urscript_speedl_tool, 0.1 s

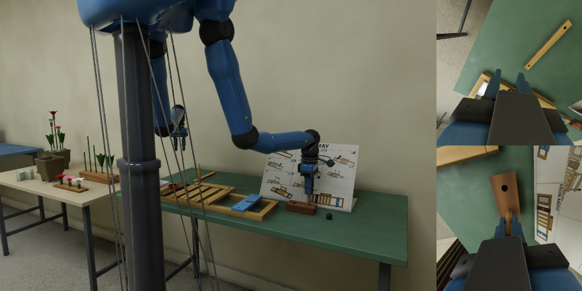R 372 411 1221, 0 100 0, 53 0 85, 13. L -234 313 1761, 0 100 0, 99 0 -11, 36. Base. Camera 1306, 0 17 99, 100 2 0

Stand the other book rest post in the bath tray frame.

speedl(in_tool([0.000, 0.002, -0.015, 0.00, 0.00, 0.00]), a=5) # right
rq_move(255) # right
speedl(in_tool([0.000, 0.000, 0.000, 0.00, 0.00, 0.00]), a=5) # left
rq_move(158) # left
set_base([0.000, 0.000, 0.00])
